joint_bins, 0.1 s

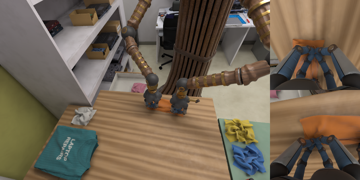R joints 10 51 -100 75 53 -73 0, 563 106 805, 0 0 -100, 27 96 0, 0, tips 0 -7 178, 12 -1 173, 3 12 178, -11 -1 176. L joints 59 67 -135 107 49 -59 -33, 470 270 802, 1 0 -100, 20 98 0, 7, tips 0 14 174, 11 0 173, 1 -13 173, -12 0 173. Torso joints 544. Base. Camera 1010 542 1699, -38 -55 -74, -74 66 -11

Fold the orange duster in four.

128 128 128 128 128 128 128 0 128 128 128 128 128 128 128 128 128 128 128 128 128 128 128 128 128 128 128 0 128 128 128 128 128 128 128 128 128 128 128 128 128 128 128 128
